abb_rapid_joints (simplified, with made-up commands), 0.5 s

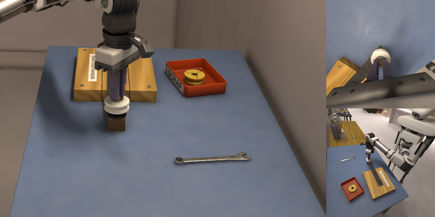R joints -32 99 73 117 74 100 148, 606 -191 92, 0 -1 -100, -82 -57 0, 12. Torso joints 543. Base. Camera 190 -1199 679, 41 77 -50, 90 -44 7
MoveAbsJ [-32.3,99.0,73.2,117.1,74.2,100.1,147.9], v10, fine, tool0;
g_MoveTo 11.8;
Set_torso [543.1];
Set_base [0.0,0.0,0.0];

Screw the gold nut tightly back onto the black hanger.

MoveAbsJ [-32.7,100.2,73.9,117.2,73.6,98.9,135.9], v10, fine, tool0;
g_MoveTo 26.8;
Set_base [-0.1,0.0,0.0];
